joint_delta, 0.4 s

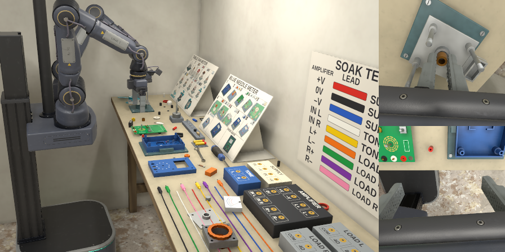R joints 6 -2 -2 121 -23 60 3, 321 -300 168, 0 0 -100, 0 -100 0, 110. L joints -3 34 7 102 -31 52 -42, 461 169 79, 0 0 -100, -95 -31 0, 15. Torso joints 478. Base. Camera -88 -1841 646, 36 87 -34, 93 -38 3

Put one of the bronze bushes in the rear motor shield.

L472504461501522486646485
